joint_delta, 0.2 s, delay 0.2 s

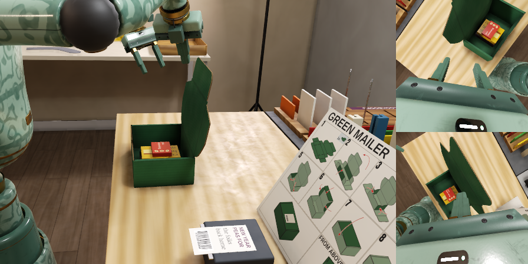R joints 98 28 -80 91 114 -88 18, 555 -45 329, 27 39 -88, 93 -35 13, 0. L joints 84 65 -80 117 101 -68 1, 495 223 241, 38 -40 -83, -89 -39 -22, 56. Torso joints 358. Base. Camera 390 -1024 542, 19 90 -39, 98 -19 4

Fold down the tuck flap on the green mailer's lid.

R486341527297463535397501 L524337507195749350215500 B500500500
